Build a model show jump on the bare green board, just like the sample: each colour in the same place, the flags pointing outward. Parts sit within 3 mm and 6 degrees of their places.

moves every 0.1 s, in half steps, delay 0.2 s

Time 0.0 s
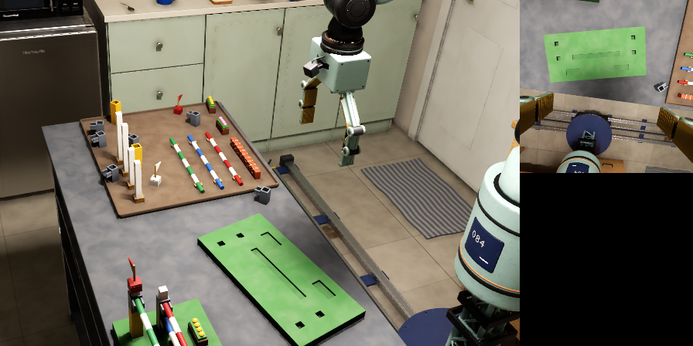C535 R549692563500600500458500591176e648550592

hold
B500498500
B500491500
B500482500
B500472500
B500464500
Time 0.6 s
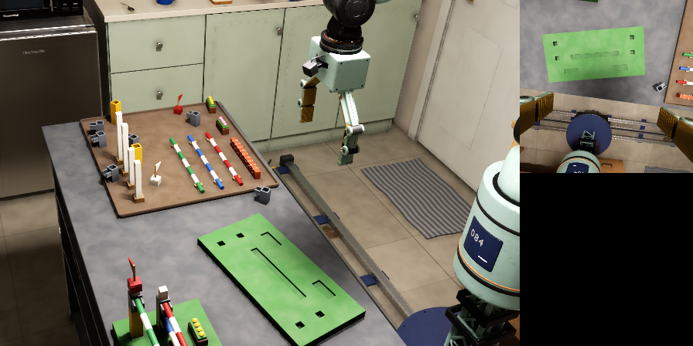C535 R547692566500600500458500591176e646550595

B500457501
B500451501
B500445500
B500441500
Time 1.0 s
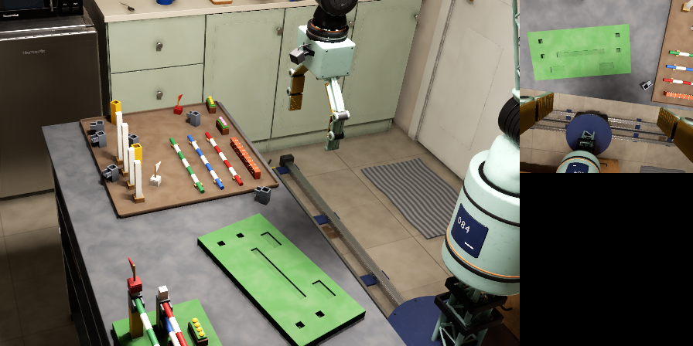C535 R541692580500600500458500591176e641550607

B500438500
B500436501
B500435501
B500437500
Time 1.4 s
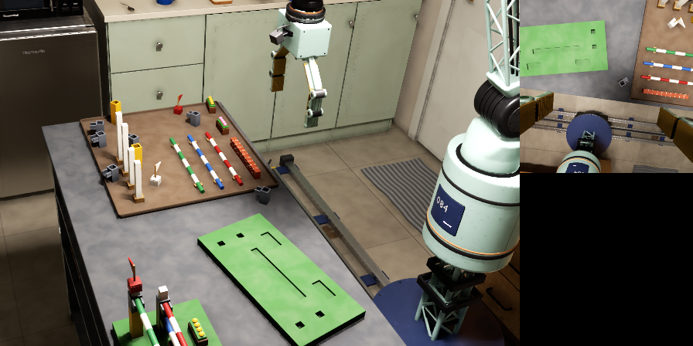C535 R530692604500600500458500591176e630550630

B500439500
B499442501
B499447501
B500453500
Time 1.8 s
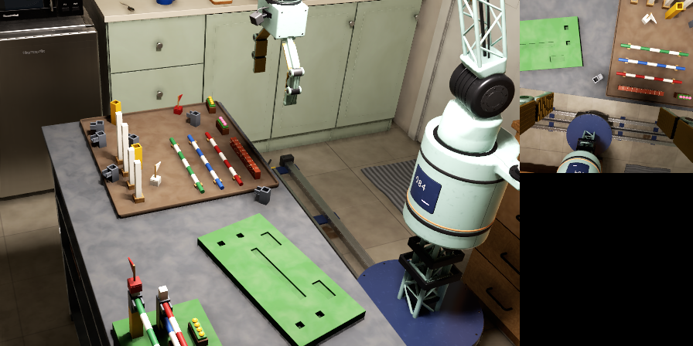C535 R518692629500600500458500591176e618550655

B500459500
B500467500
B500475500
B500484500
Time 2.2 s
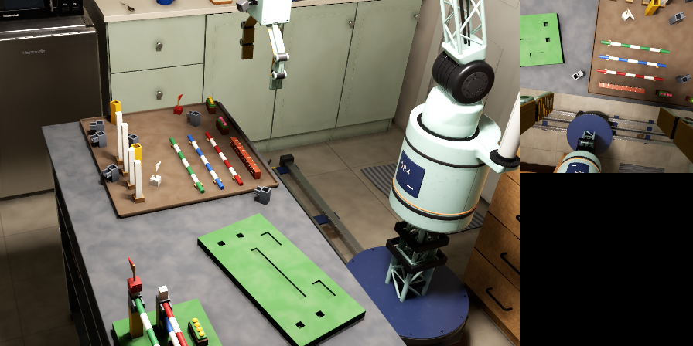C535 R509692648500600500458500591176e608550678

B500493500
hold
hold
hold
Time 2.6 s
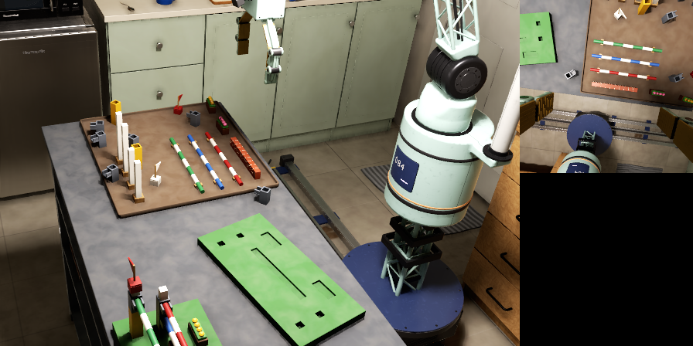C535 R507692652500600499458501591176e606550682

hold
R497502514500498500460
R494506528500494500460
R495510530500490500460
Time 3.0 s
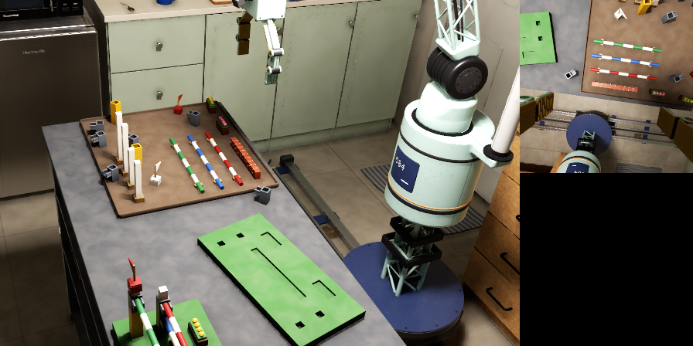C535 R507692652500600500457500590176e606550682

R498512522500486500460
R498520516500480500460
R497528514500476500460
R497536510503472501460
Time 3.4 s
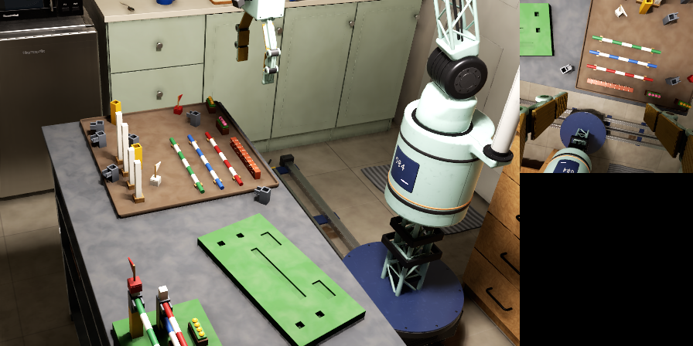C535 R507694658500600499449501586132e605550684

R499540507501468502460
R500542504501464502460
R500544504501464502460
R501544502500466500465
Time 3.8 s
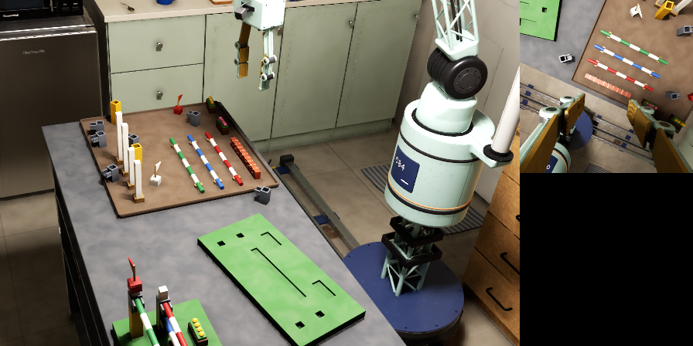C535 R506703660500600500430501572074e601552684

R500544504500466500500
R500544504501466502500
R501542502501466502500
R499544503500466500500
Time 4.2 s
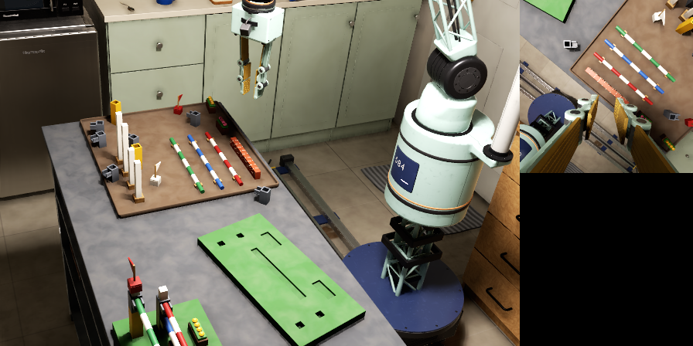C535 R506713661501600500413501550032e596554683

R499544503500464500500
R499544503499464503500
R501544502499466503500
R501542502500466500500
